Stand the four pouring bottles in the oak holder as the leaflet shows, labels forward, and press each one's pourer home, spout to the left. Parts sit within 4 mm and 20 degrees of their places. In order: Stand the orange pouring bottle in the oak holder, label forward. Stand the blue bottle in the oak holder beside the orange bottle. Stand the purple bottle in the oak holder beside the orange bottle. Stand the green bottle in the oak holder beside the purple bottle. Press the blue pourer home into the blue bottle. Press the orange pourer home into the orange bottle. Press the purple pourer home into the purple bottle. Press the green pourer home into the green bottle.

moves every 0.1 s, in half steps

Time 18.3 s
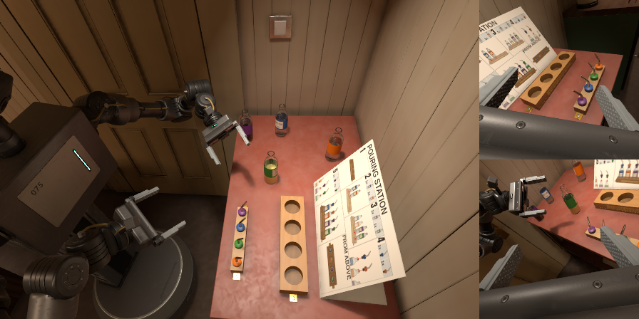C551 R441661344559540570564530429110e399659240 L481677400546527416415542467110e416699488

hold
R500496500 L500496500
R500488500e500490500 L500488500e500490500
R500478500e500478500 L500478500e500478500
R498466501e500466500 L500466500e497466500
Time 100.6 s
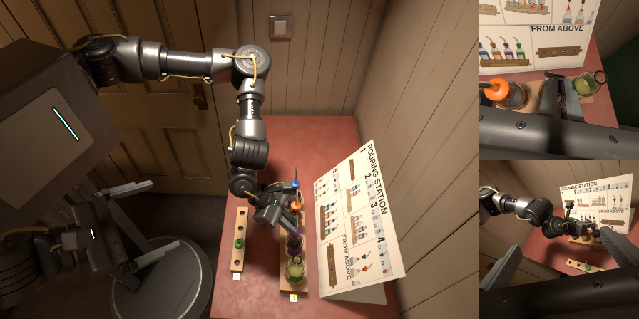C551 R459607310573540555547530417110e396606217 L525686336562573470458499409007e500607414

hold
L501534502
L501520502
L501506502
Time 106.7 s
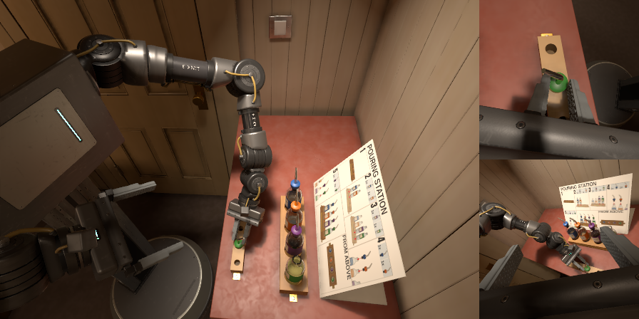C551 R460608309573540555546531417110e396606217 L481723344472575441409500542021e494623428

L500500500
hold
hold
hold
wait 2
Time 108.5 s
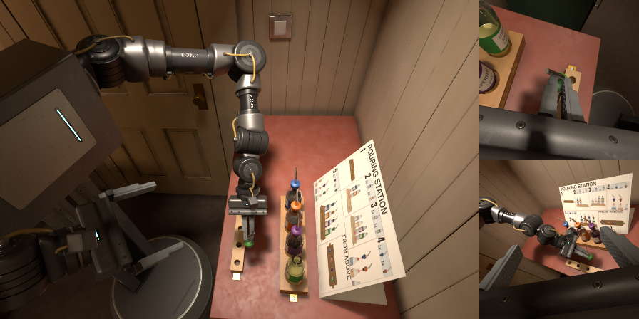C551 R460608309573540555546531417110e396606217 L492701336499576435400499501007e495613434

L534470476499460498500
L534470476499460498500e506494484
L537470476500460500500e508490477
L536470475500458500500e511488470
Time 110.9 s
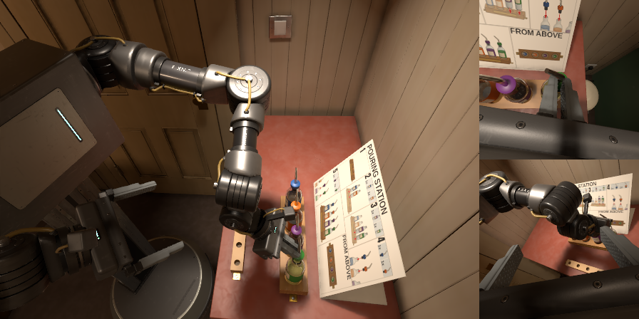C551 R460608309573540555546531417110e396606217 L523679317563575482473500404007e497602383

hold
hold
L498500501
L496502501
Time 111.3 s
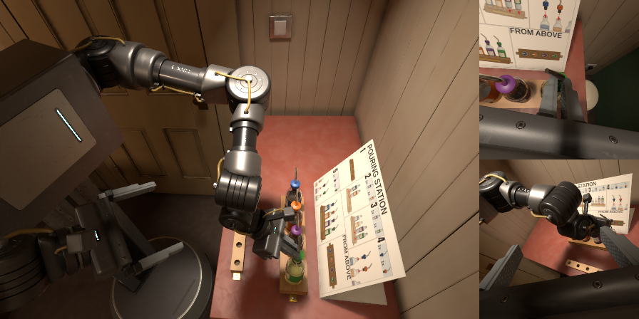C551 R460608309573540555546531417110e396606217 L523679317563575482473500404007e497602383

L493506497498498501500
L493508497
L496510498
L500512500
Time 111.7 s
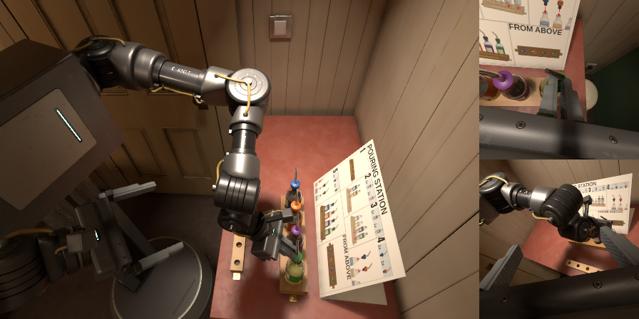C551 R460608309573540555546531417110e396606217 L522681316563576482474499403007e497603382

L501512502
L501500502
L501500502
hold
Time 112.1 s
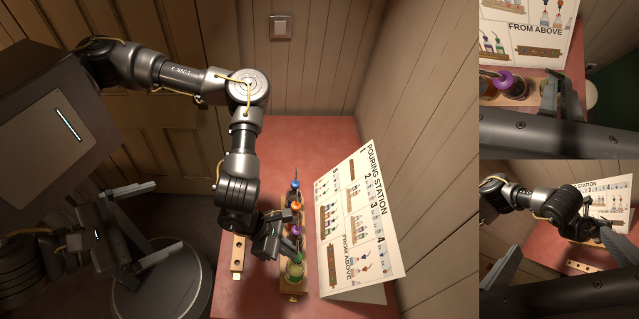C551 R460608309573540555546531417110e396606217 L522681316563576482474499404007e497604382

hold
hold
hold
L500492500502500499500
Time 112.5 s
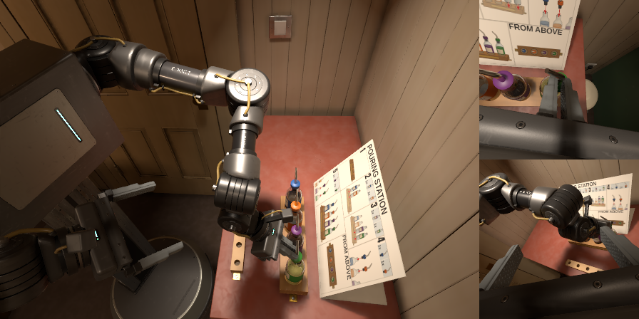C551 R460608309573540555546531417110e396606217 L522681317563576482474499403007e497603382

L500486500
L500486500
hold
hold
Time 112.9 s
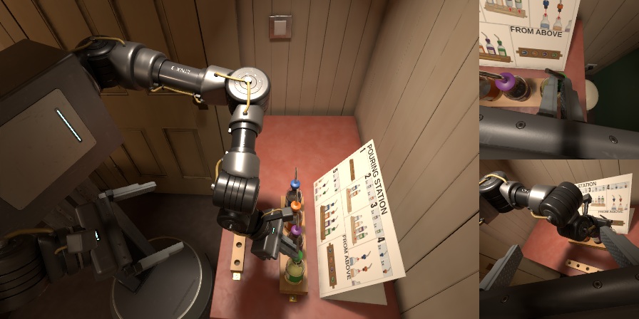C551 R460608309573540555546531417110e396606217 L522679317563575483474500404007e497602382

hold
hold
L500502500
L502506499
L503510500
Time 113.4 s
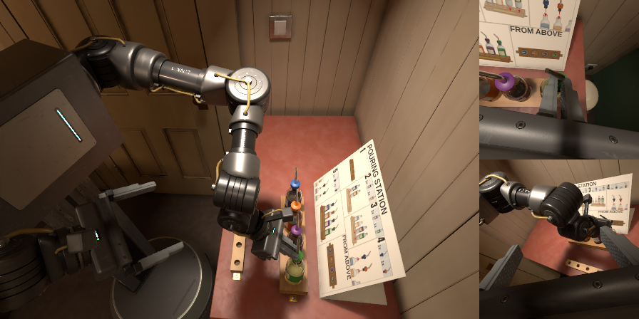C551 R460608309573540555546531417110e396606217 L522680317563575483474500403007e497603382

L501512502500502500500
L501512502
L501512502
L501512502
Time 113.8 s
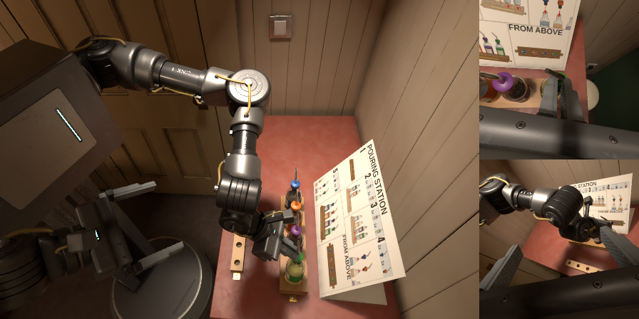C551 R460608309573540555546531417110e396606217 L523682317563575482473500404007e497604383

L500512503
L500510500
hold
hold
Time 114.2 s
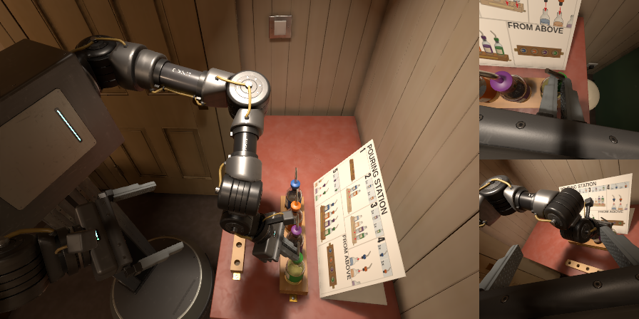C551 R460608309573540555546531417110e396606217 L523684317563575482473500404007e497605383

L498500501
hold
hold
L500506500
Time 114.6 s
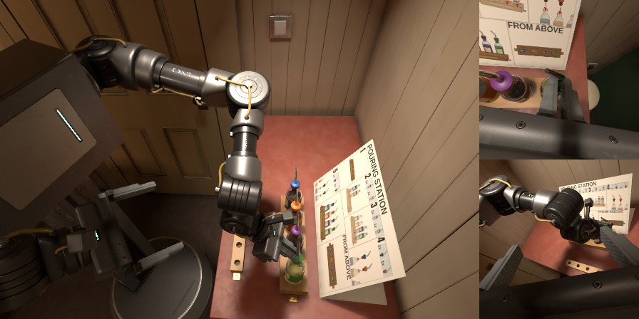C551 R460608309573540555546531417110e396606217 L523684317563575482473500404007e497605383

L500512500
L498518501
L498520501
L498524501
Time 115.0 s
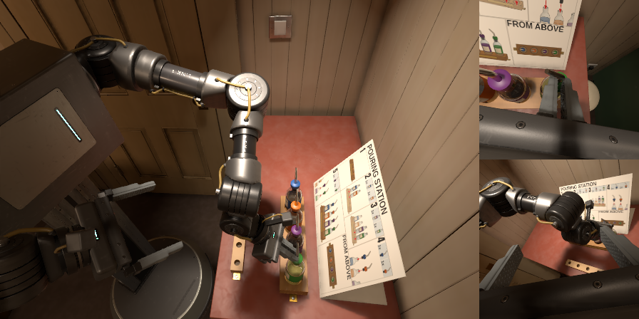C551 R460608309573540555546530417110e396606217 L523686317564575482473500404007e497607383

L498532501
L500538500
L500546500
hold
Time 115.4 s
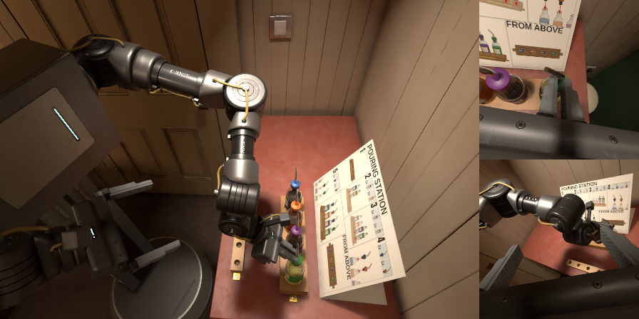C551 R459607310573540555547530417110e396606217 L523686317566573481474499404007e496608383

hold
L502536503
L502522503
L501508502
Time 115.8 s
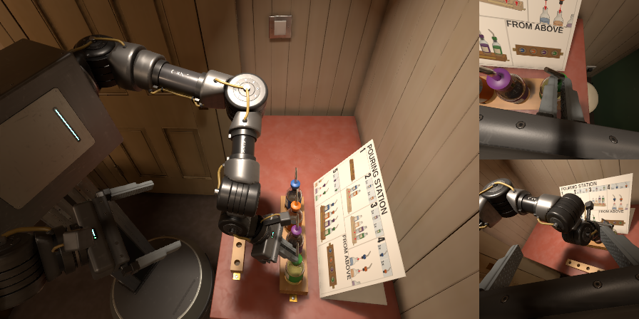C551 R459608310573540555546530417110e396606217 L523686317565574481473499404007e497608383

L501494502
L501490502
hold
L498492501
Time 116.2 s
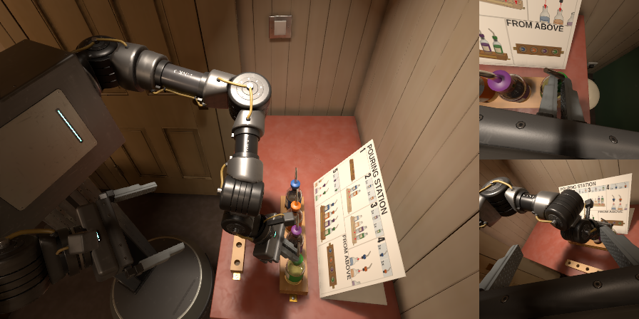C551 R461608309573540555546531417110e396606217 L523686317563576482473500404007e497607383

hold
hold
L500504500
L500510500
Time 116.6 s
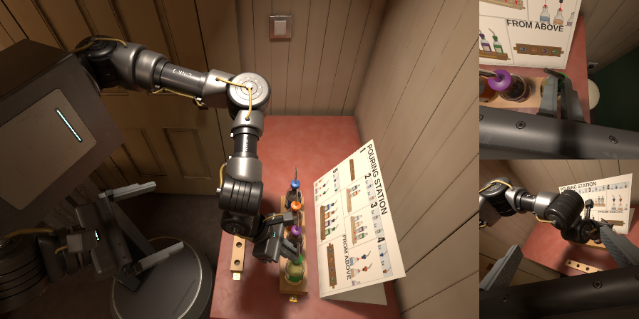C551 R460608309573540555546531417110e396606217 L523686317563576482473500404007e497607383

hold
L498504501502500499519
hold
hold
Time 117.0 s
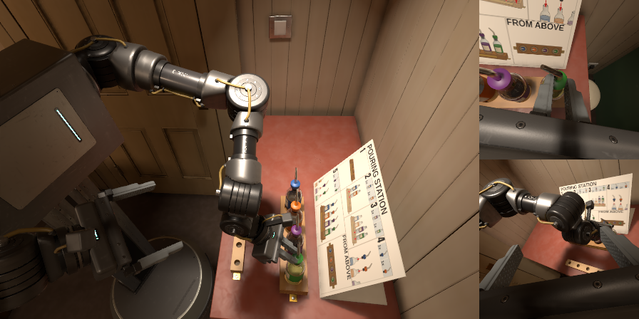C551 R460608309573540555546531417110e396606217 L523686317564575482473500404023e497607383

hold
hold
hold
hold
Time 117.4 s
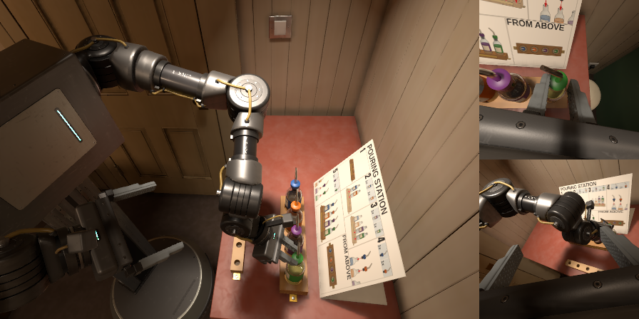C551 R460608309573540555546531417110e396606217 L523687317563575483473501404026e497607383

L491488504
L477476506
L454462508496506501500e506462498
L431456510493514500500e508436494
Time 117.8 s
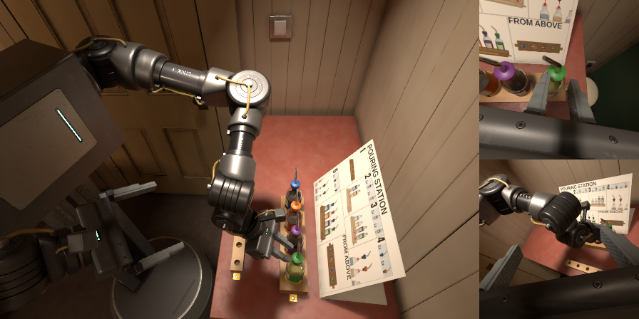C551 R460608309573540555546531417110e396606217 L518683318563575481472499404026e497604383

L412460514489524498500e505424494
L397468514485530496500e504440495
L398476516485532496500e501468502
L408478512486530498500
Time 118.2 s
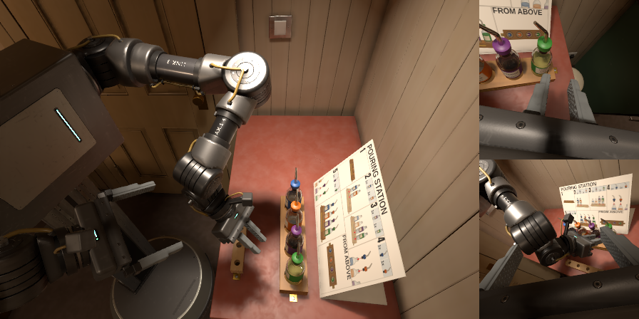C551 R460608309573540555546531417110e396606217 L498675321559570461452491413026e498593382

L431486510489524498500
L455490505492516499500e498492497
L477496502
hold
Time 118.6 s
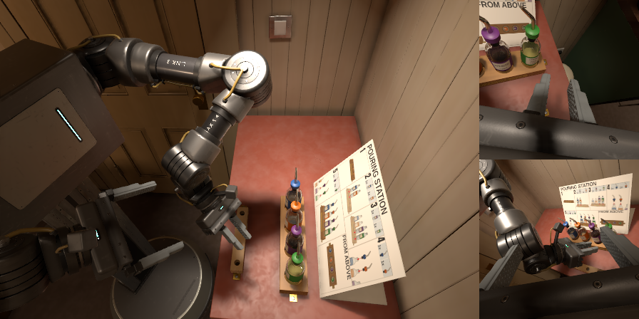C551 R460608309573540555546531417110e396606217 L490673322555568452444487418026e498592381

L497500500
hold
hold
hold
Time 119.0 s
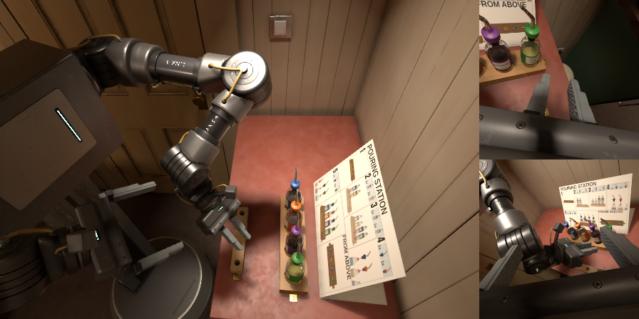C551 R460608309573540555546531417110e396606217 L490673322555568452444487418026e498592381

hold
hold
hold
hold
hold
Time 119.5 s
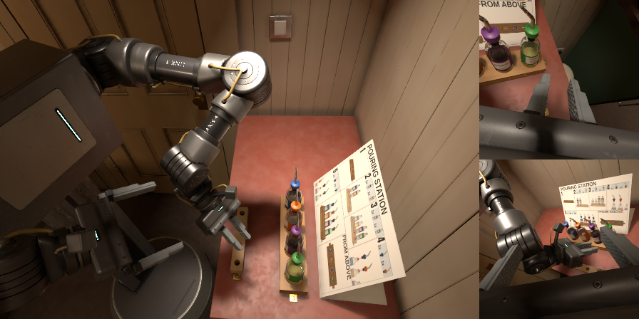C551 R460608309573540555546531417110e396606217 L490673321555568452444487418026e498592381

hold
hold
hold
hold
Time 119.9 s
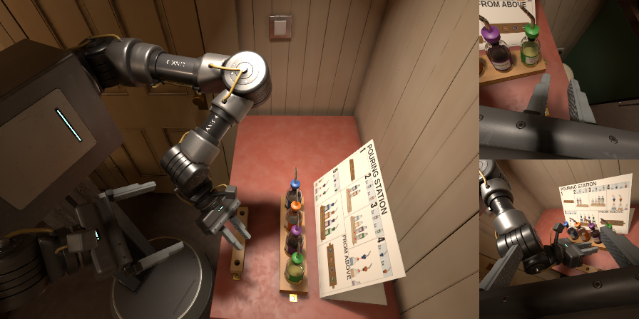C551 R460608309573540555546531417110e396606217 L490673322555568452444487418026e498592381

hold
hold
hold
hold
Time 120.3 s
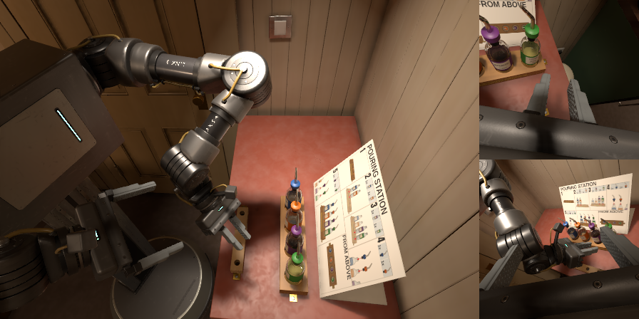C551 R460608309573540555546531417110e396606217 L490673321555568452444487418026e498592381

done
